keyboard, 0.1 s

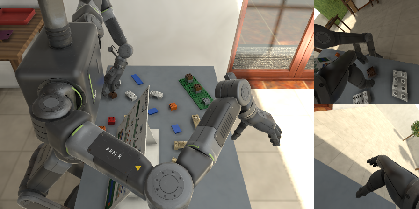R 301 640 534, 0 100 0, 100 0 2, 96, tips 15 -12 123, 21 106 124, 4 106 125, -13 107 122, -28 104 102. L -230 885 1046, 0 100 0, 69 0 72, 62, tips 15 -8 124, 23 -85 126, 7 -85 125, -10 -40 66, -22 -39 59. Base. Camera 1688, 0 69 73, 100 0 0

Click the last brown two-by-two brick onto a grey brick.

L> f4 s1 x2 thumb 0 -4 0 index 0 2 -1 middle 0 3 0
